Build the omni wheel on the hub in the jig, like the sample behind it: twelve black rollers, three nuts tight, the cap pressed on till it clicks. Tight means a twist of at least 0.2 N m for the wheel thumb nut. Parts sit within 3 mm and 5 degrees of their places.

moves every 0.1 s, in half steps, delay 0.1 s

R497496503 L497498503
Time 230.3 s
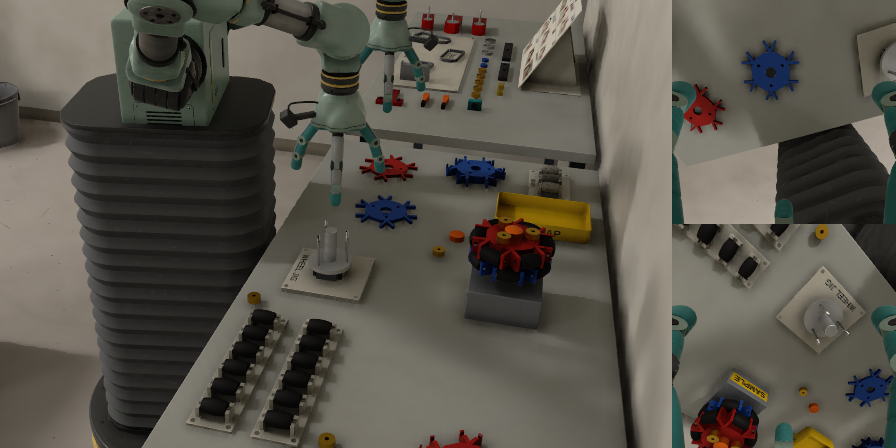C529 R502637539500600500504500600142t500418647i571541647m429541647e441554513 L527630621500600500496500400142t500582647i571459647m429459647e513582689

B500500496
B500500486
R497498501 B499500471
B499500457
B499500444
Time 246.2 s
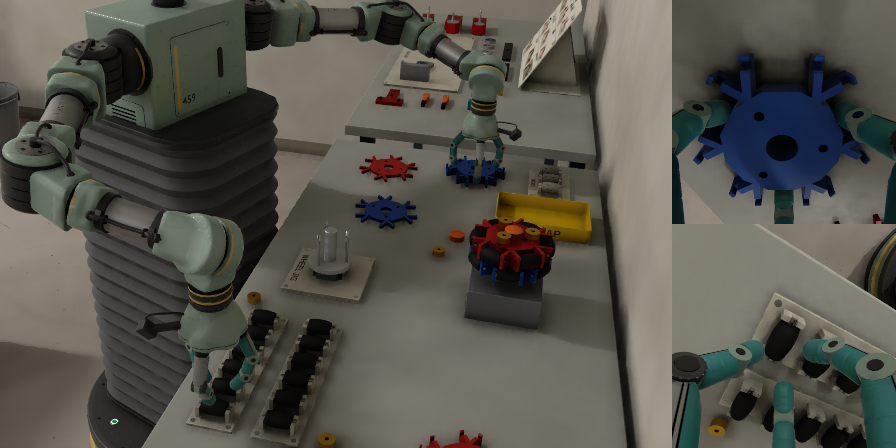C529 R459688467500600500527500596037t500473646i523513647m477513647e395617496 L589699678500600500489500401090t500552647i546473646m454474646e533620718

Lt500473495i462521488m538520488
Li462519488
Lm536519488
Lt500475496i464518489m535518489
Lt500476496i465518490
Lt500477496m534518490
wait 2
L497490501i466517490m533517490
L498480499
L492462494
L485446483t500478497i466517491
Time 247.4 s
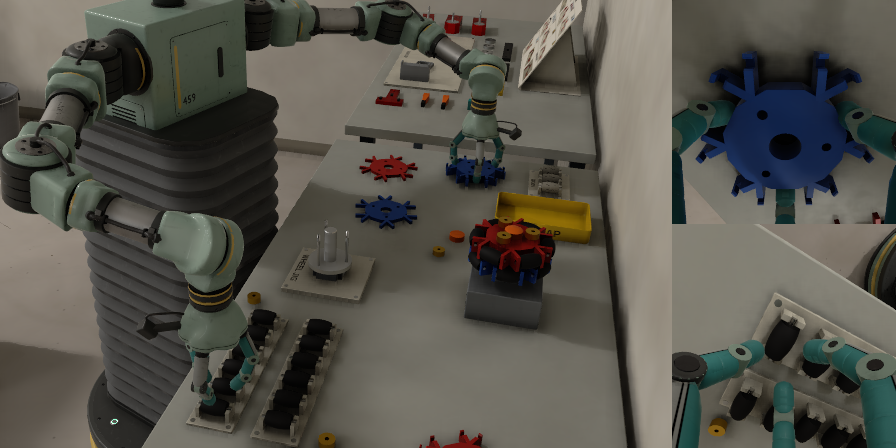C529 R459688467500600500527500596037t500473646i523513647m477513647e395617496 L589698678500600500490500401086t500552646i544476646m456476646e533620718

L469434461
L450428438500502500500
L428434409
L408442388500504500500
L393454368500504500500
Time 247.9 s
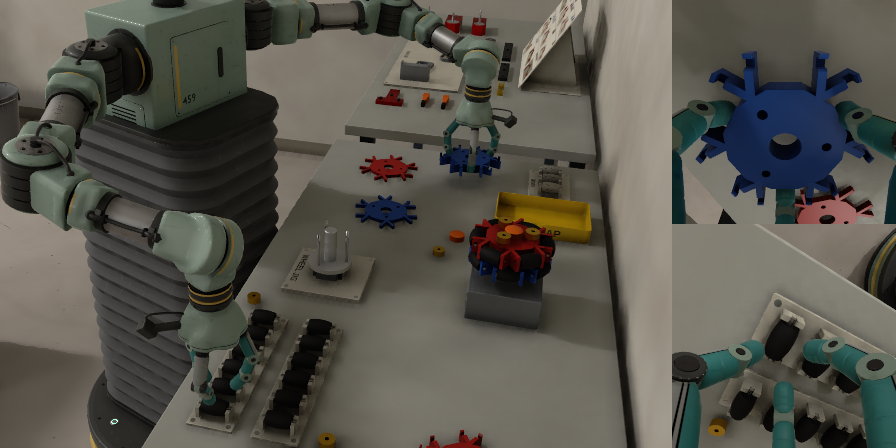C529 R459688467500600500527500596037t500473646i523513647m477513647e395617496 L581687668500600500489500401086t500552646i544476646m456476646e533616719

L384460358500506500500
L382464353500506500500
L380464352500506500500
L380466352
L378466351499506502500
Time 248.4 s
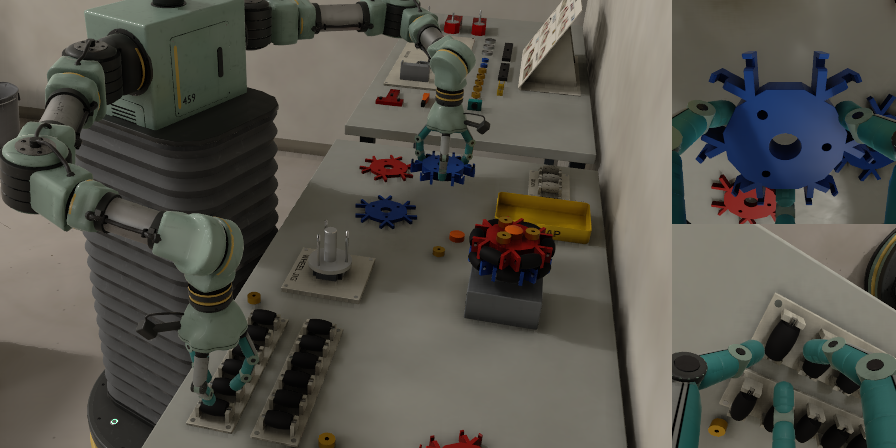C529 R459688467500600500527500596037t500473646i523513647m477513647e395617496 L561680641500600500485500401086t500552646i544476646m456476646e537614710

L380468352
L380466352499506502500
L380466352500506500500
L380466352500506500500
L378468351
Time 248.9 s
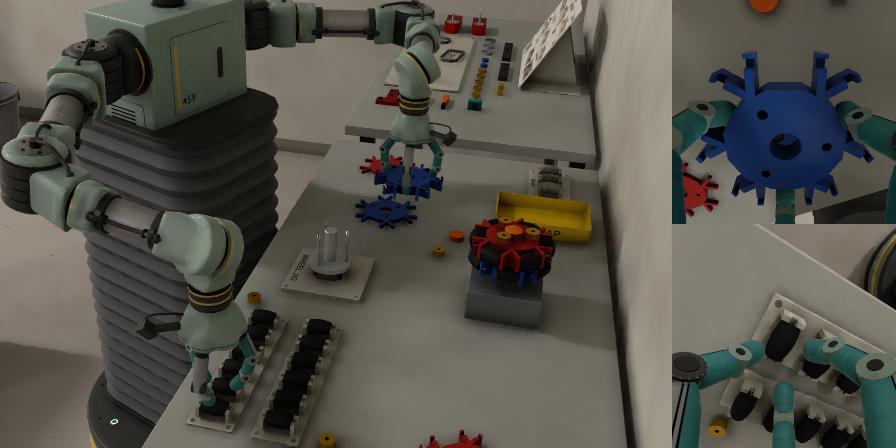C529 R459688467500600500527500596037t500473646i523513647m477513647e395617496 L539674613500600500482500402086t500552646i544476646m456476646e543613686

L378468351499506502500
L380470352
L381474354497506501500
L384480358498506499500
L391486367
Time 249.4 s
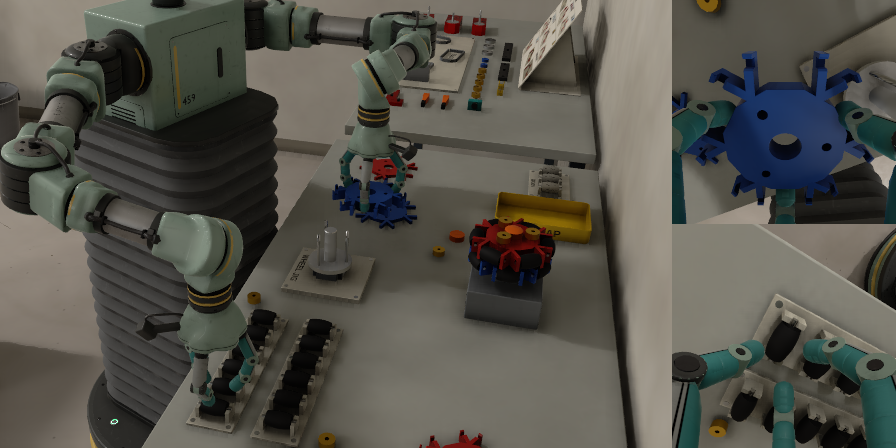C529 R459688467500600500527500596037t500473646i523513647m477513647e395617496 L517669584500600500479500402086t500552646i544476646m456476646e541611654

L407494387498504499500
L424498412
L447502441
L467504464
hold
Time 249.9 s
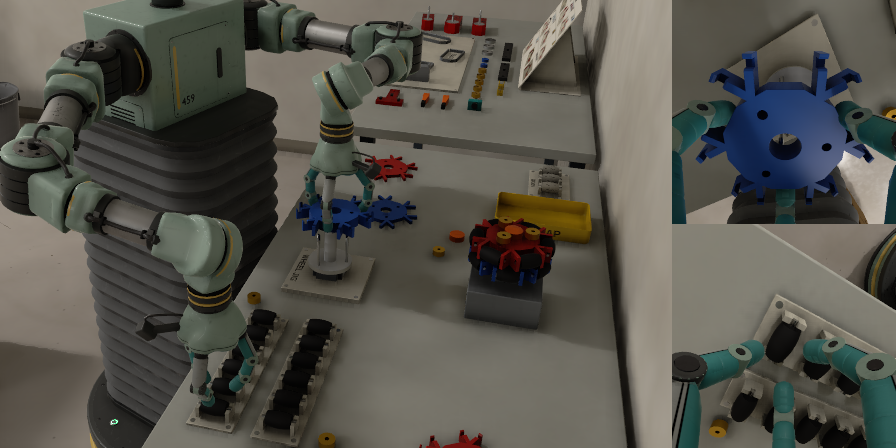C529 R459688467500600500527500596037t500473646i523513647m477513647e395617496 L501669565500600500477500403086t500552646i544476646m456476646e531610630

hold
hold
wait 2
L499496502500502500500
L499498502
L499500502
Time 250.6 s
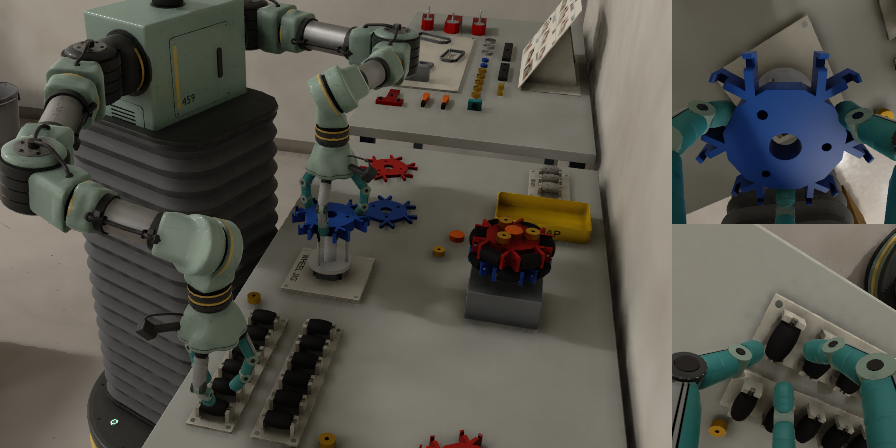C529 R459688467500600500527500596037t500473646i523513647m477513647e395617496 L500670563500600500477500403086t500552646i544476646m456476646e530611627

L499504502
L498508504499500502500
L498510504
L500512504
L500512504
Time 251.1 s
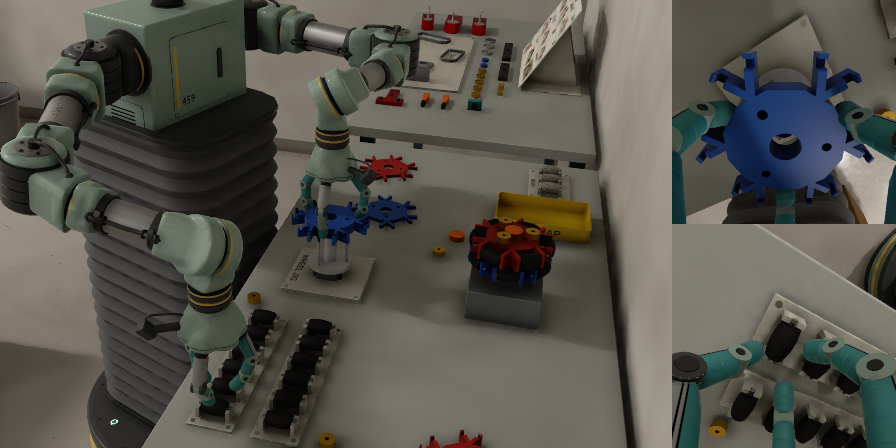C529 R459688467500600500527500596037t500473646i523513647m477513647e395617496 L500671563500600500476500403086t500552646i544476646m456476646e530612627

L501512503
L499510502
L499506502
hold
hold
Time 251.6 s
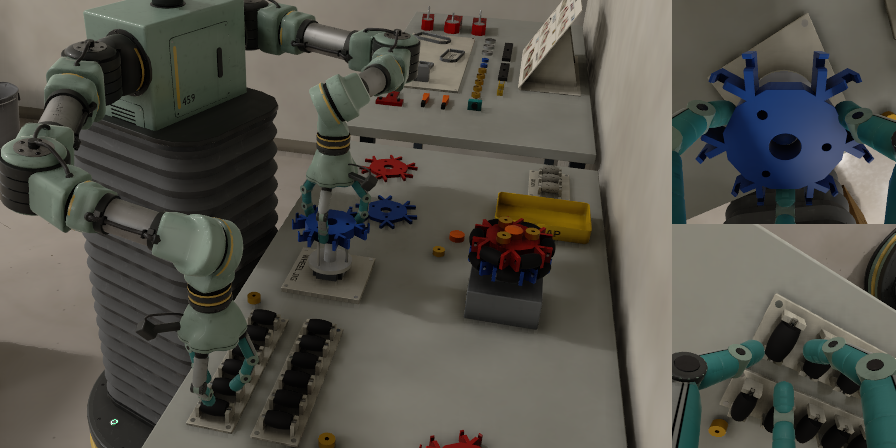C529 R459688467500600500527500596037t500473646i523513647m477513647e395617496 L500674563499600500476499403086t500552646i544476646m456476646e530614627

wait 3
L498498506
hold
L500498506
hold
hold
L498504504
L498514504e497518497
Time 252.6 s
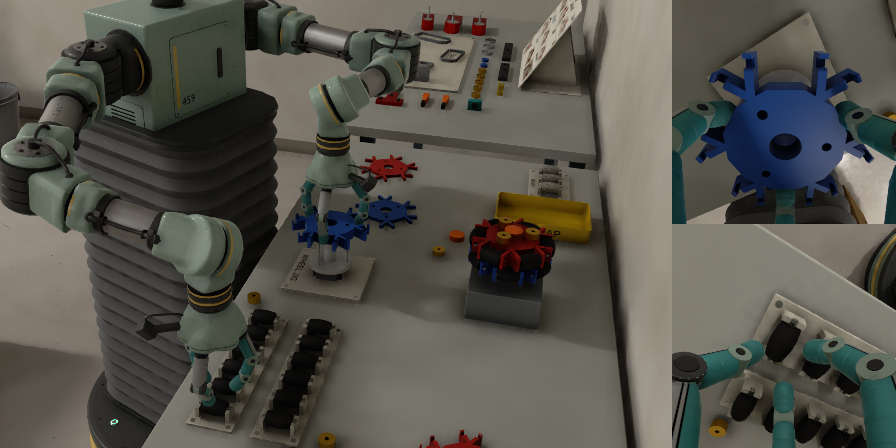C529 R459688467500600500527500596037t500473646i523513647m477513647e395617496 L500674563499600500476499403086t500552646i544476646m456476646e530614628

L498528504e495532496
L498540504e496538498
L498550504
L498554504
L498552504
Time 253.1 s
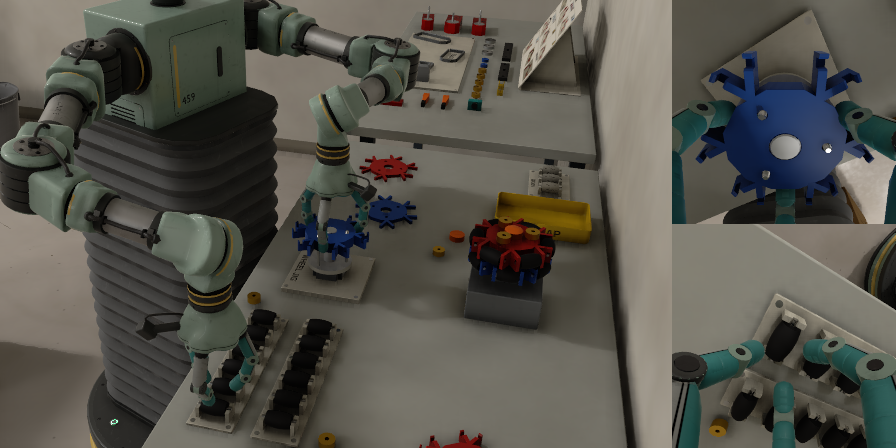C529 R459688467500600500527500596037t500473646i523513647m477513647e395617496 L500680563499600500476499403086t500552646i544476646m456476646e530619628

L498544504
L498534504
L498522504
hold
hold
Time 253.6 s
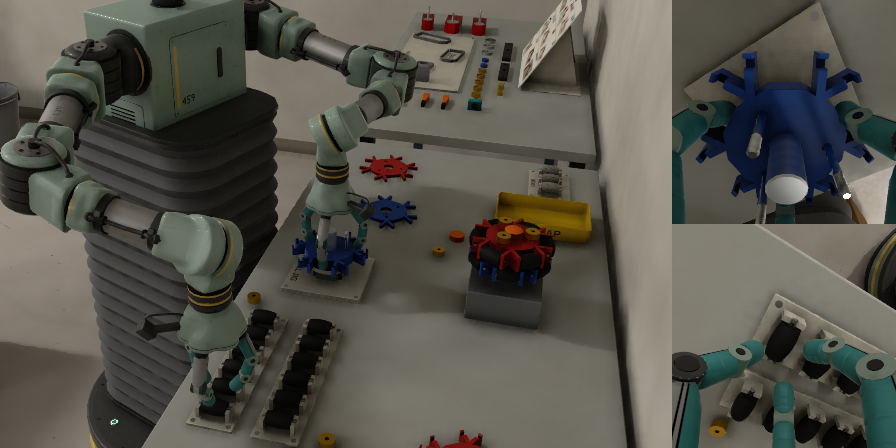C529 R459688467500600500527500596037t500473646i523513647m477513647e395617496 L500688563499600500476499403086t500552646i544476646m456476646e529624628

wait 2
Lt500483498i474513494m526512494
Lt500494500i491504499m509504499
Lt500501500i501500500m499500500
Lt500502500i501499500m498499500
Lt500503500i502498500m497499500
Lt500504500i503498500m497498500
Lt500507500i506495500m494496500
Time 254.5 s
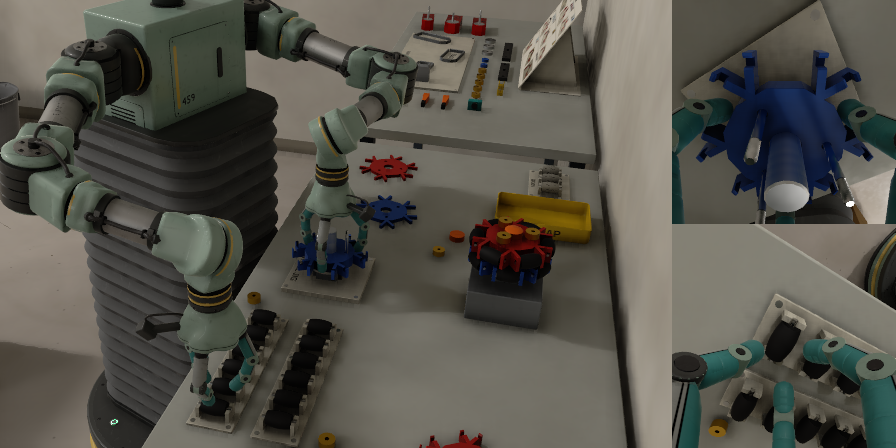C529 R459688467500600500527500596037t500473646i523513647m477513647e395617496 L500689563499600500476499403092t500556647i547474646m454475646e529625628

L501498503t500504500i505496500m495496500
Li503497500
Li500499500
Lm499499500
hold
Lm500499500
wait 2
R497496507 L498486504t500508500i507496500m493496500
R496498509 L498474504t500514500i514492500m486492500
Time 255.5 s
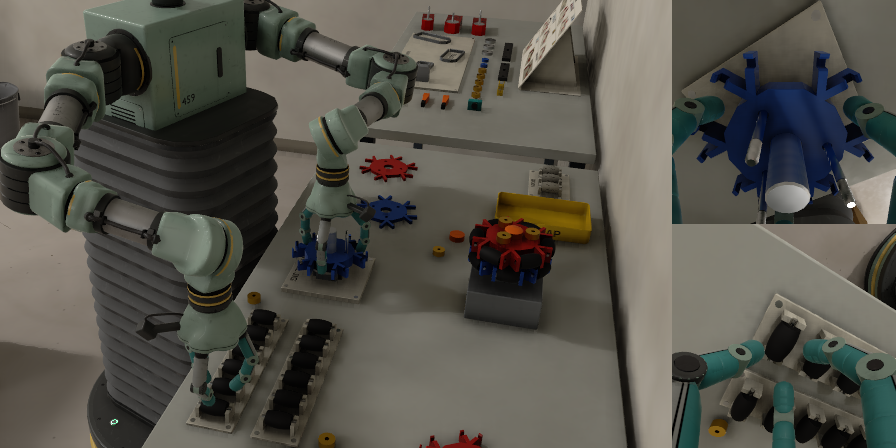C529 R459688467500600500527500596037t500473646i523513647m477513647e395617496 L500689563499600500476499403104t500560647i552470646m448470646e529625628

R495498513 L500450506t500516500i514492500m486492500
R495498513 L502432512
R497498512 L509414530500498500500t500506500m496498500
L517406553500496500500t500502500
L528410583500494500500t500499500
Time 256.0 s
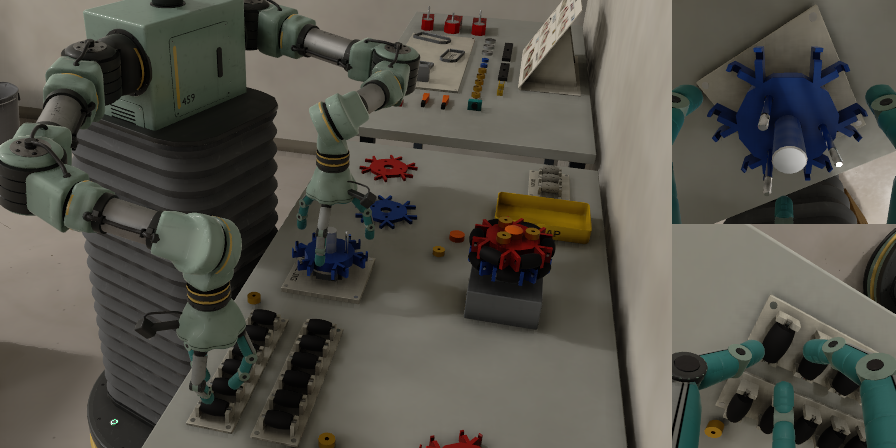C529 R458688468500600500527500596037t500473646i523513647m477513647e394617496 L500681564499600499476499403139t500578647i567461646m433461647e530619629

L537420613500492500500t500499500e548458596
L547438641500490500500
R498496504 L555454662500488500500
L559466675502486501500
L560472682503486499500
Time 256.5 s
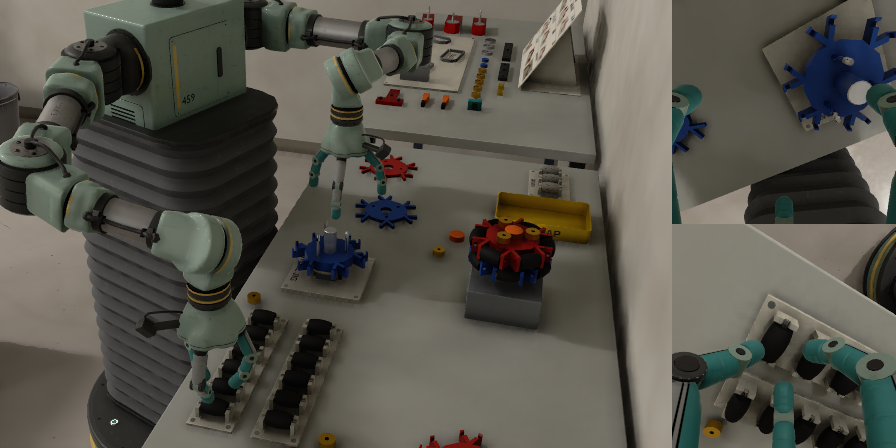C529 R458688469500600500527500596037t500473646i523513647m477513647e394617496 L507667584500600499481499402139t500578647i567461646m433461647e539611648

L559474683503486499500
L559474683503486499500
L558474681502486501500
L555474673502486501500
L550478655502488501500
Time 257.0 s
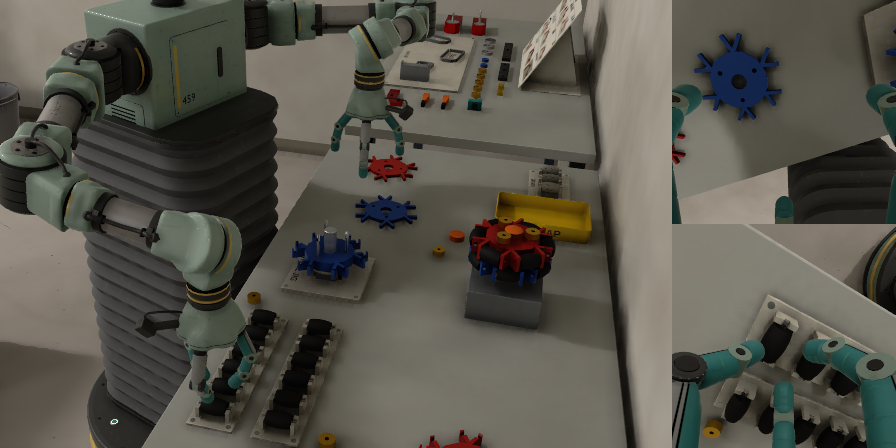C529 R458688469500600500527500596037t500473646i523513647m477513647e393617496 L519662618500600499490499400139t500578647i567461646m433461647e543607684

L541480630502490501500
L530486599
L521490569500494500500
L511494541
hold
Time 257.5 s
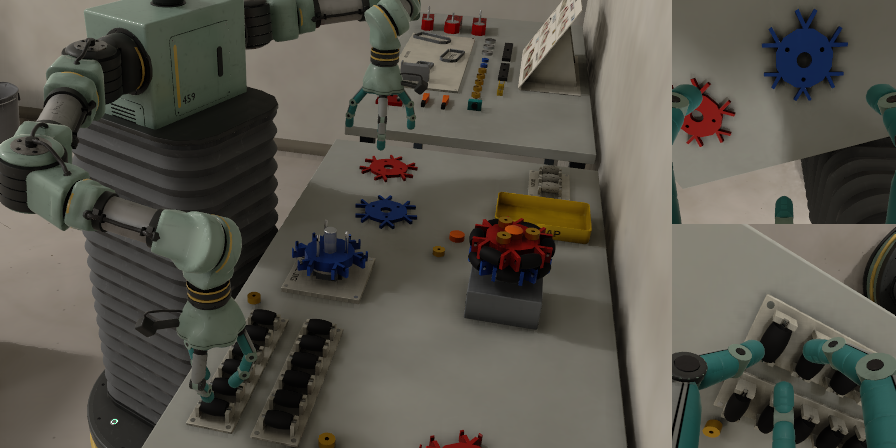C529 R458688469500600500527500596037t500473646i523513647m477513647e394617496 L527659642500600499496499400139t500578647i567461646m433461647e537606711

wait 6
R497496501
hold
hold
Rt500493500i495498500m505498500
hold
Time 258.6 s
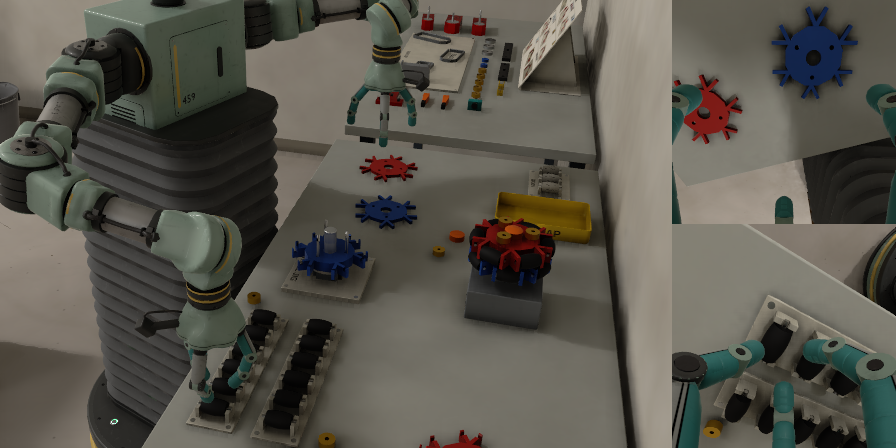C529 R458688469500600500527500596037t500473646i523513647m477513647e393617496 L528659644500600500498500400139t500578647i567461646m433461647e535606714

Ri496498500m504498500
R499498502
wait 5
R499504502500498500500
R499512502
R499526502500496500500
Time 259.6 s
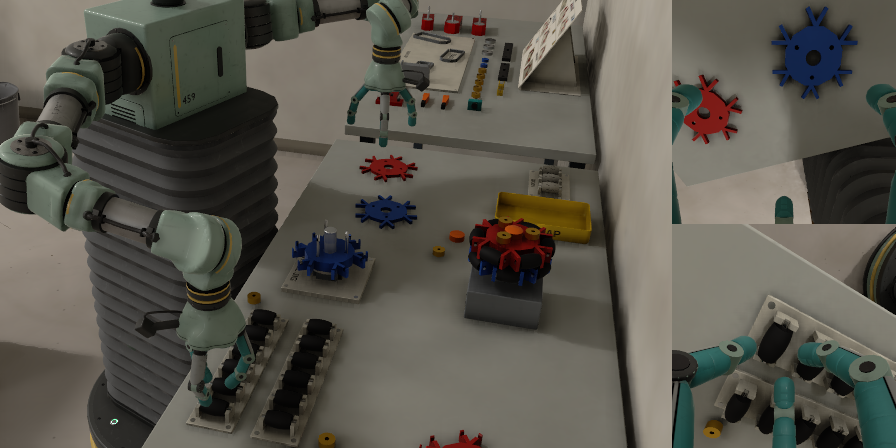C529 R458688469500600500527500596035t500466646i518511647m482511647e394617496 L528659644500600500498499400139t500578647i567461646m433461647e535606714

R499534502
R501536503499496497500
R499530502
R499518502
R499508502500500500500
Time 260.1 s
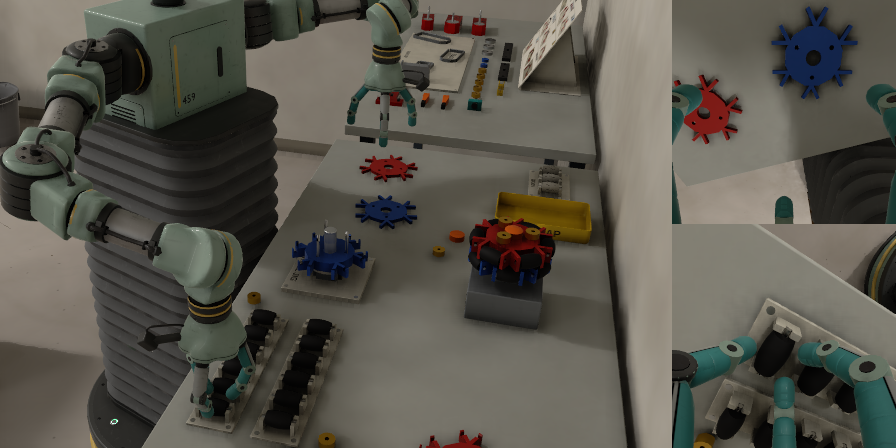C529 R458694469500600500525500597035t500466646i518511647m482511647e394620496 L528659644500600500498500400139t500578647i567461646m433461647e535606714

hold
hold
hold
Rt500506501i497498501m503498501
hold
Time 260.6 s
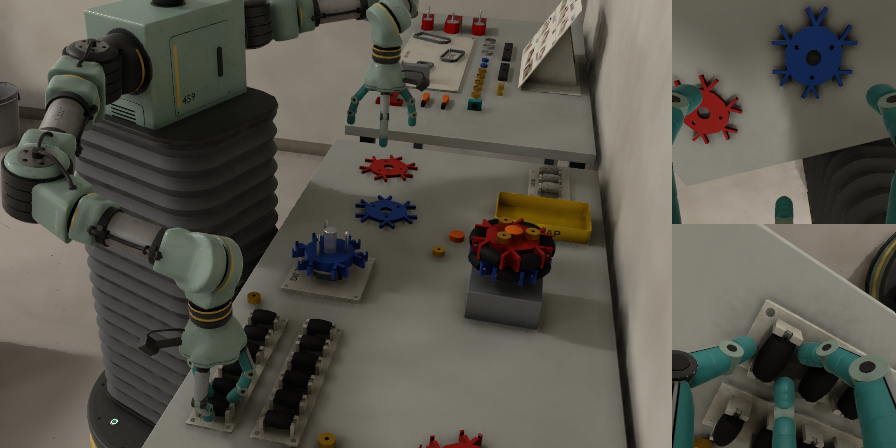C529 R458696469500600500525500597035t500466646i518511647m482511647e395621496 L528659644500600499498499400139t500578647i567461646m433461647e535606714

Rt500507500i497498500m503498500
Rt500508499i495497499m505497499
Rt500509498i495497499m505497499
Rt500510498 L499498502
Rt500511497i496497499m504497499
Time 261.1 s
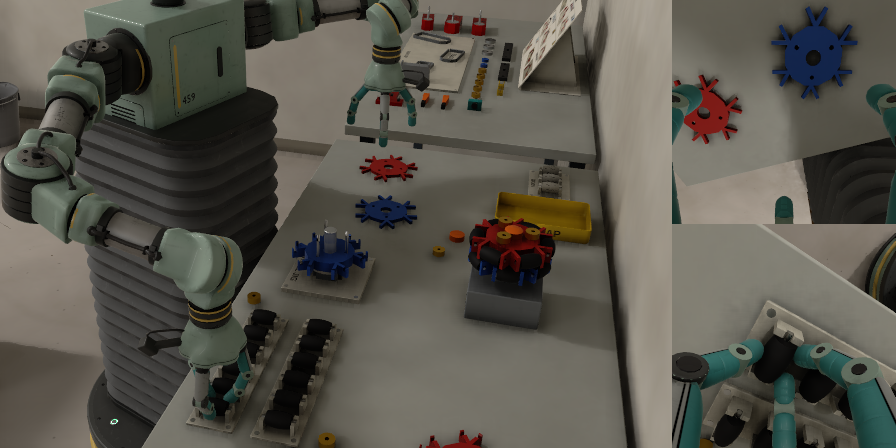C529 R458696469500600500525500597025t500473648i514509648m486509648e395621496 L528659644500600500498500400139t500578647i567461646m433461647e535606714

Rt500512497i495496499m505496499
R498498506t500513495i495494498m505494498
Rt500514494i495493497m506493497
Rt500514494i494492496m506492496
Rt500515494
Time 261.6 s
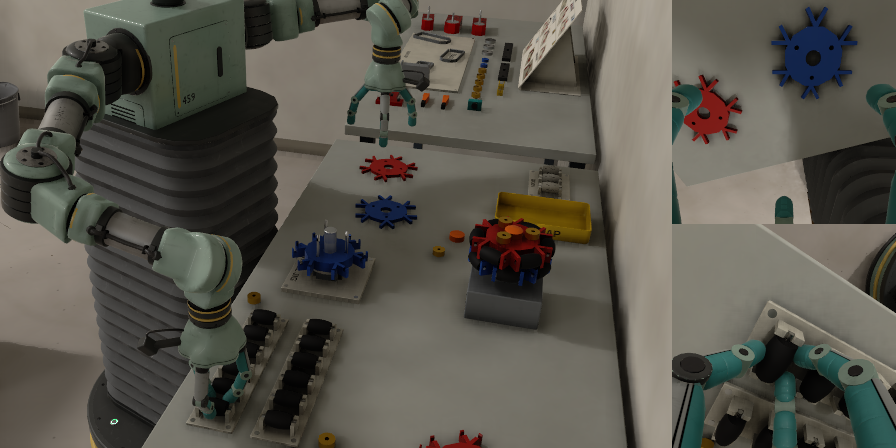C529 R458696468500600500525500597023t500475648i514509649m486509649e394621496 L528659644500600500498500400139t500578647i567461646m433461647e535606714

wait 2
R498496504
R498494504
R498484504
R500474504
R506458516499504502500
R516448529499508502500
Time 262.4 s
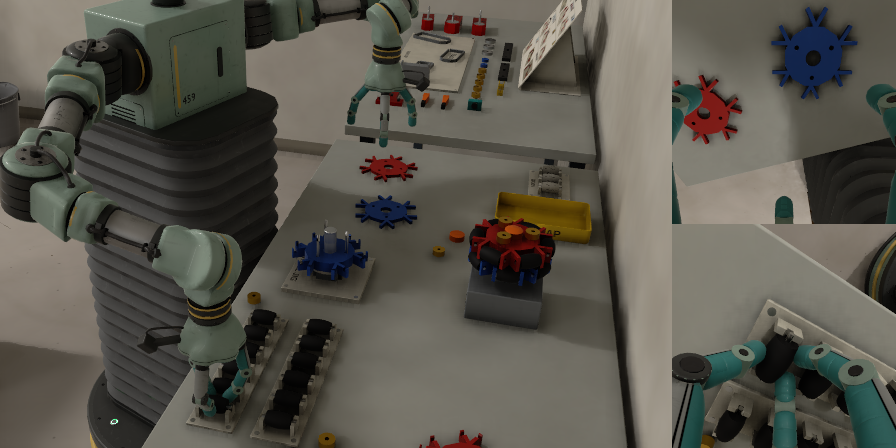C529 R458694469500600500525500597023t500475647i514509649m486509649e394620496 L528659644500600500498500400139t500578647i567461646m433461647e535606714

R532440553498514506500
R548438577497522507500
R568440607496530509500
R579446631495538511500
R591450649495544513500
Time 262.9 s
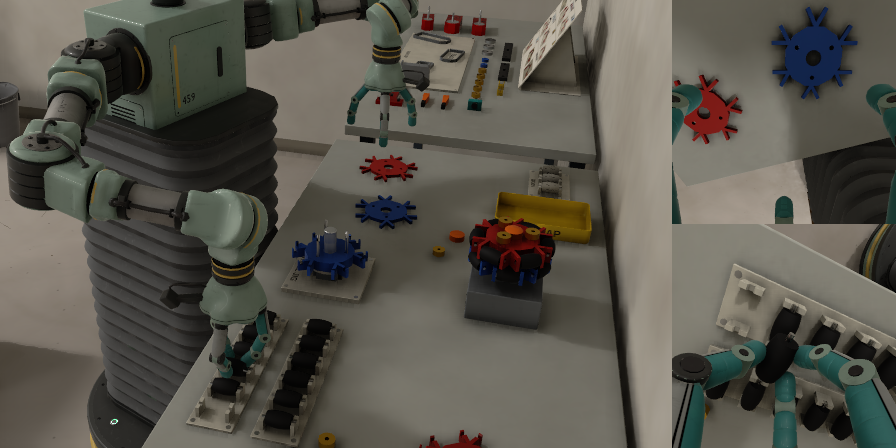C529 R466684480496600499536503593023t500475647i514509649m486509649e398616496 L528659644500600500498500400139t500578647i567461646m433461647e535606714

R596454658494546515500
R599456661492548514500
R598458663489548515500
R598460663490548513500
R600458664488546512500
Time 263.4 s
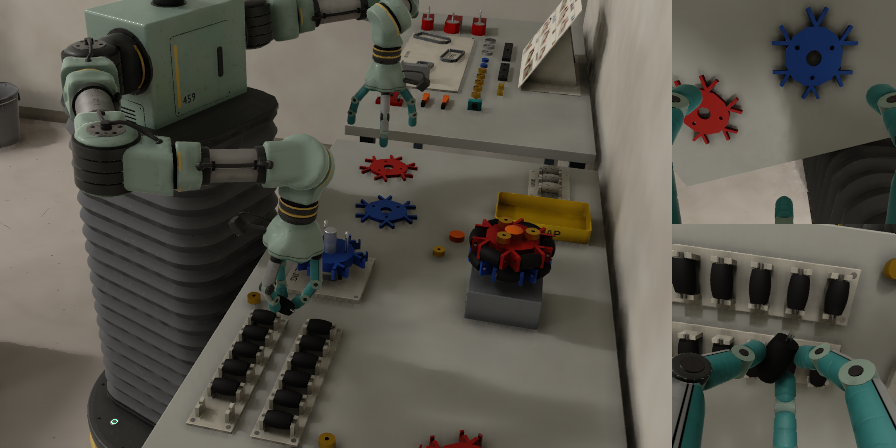C529 R484676509486599496562512578023t500475647i514509649m486509649e419613500 L528659644500600500498500400139t500578647i567461646m433461647e535606714

R598460663488546512500
R600462664486546512500
R598466663486546512500
R598474663485546511500
R593492656485544511500
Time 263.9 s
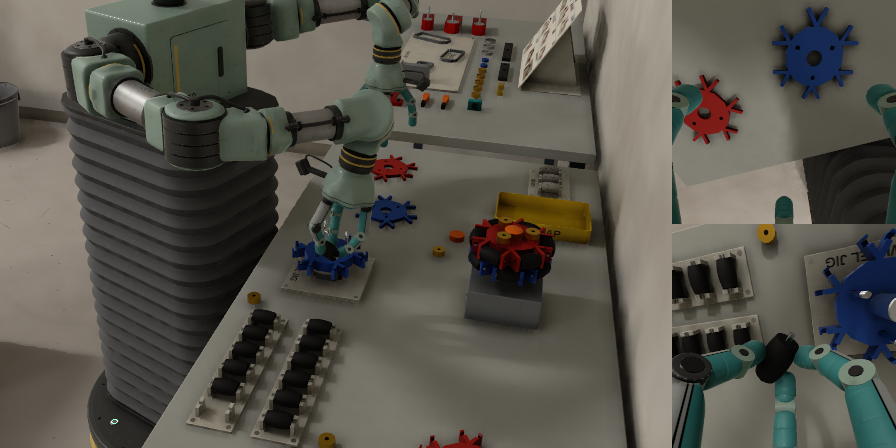C529 R503669539477597493580523555023t500475647i514509649m486509649e448609516 L528659644500600499498499400139t500578647i567461646m433461647e535606714

R586514647485542511500
R569538625485536509500
R549556601489530506500
R527566570492520503500
R510564543495514502500
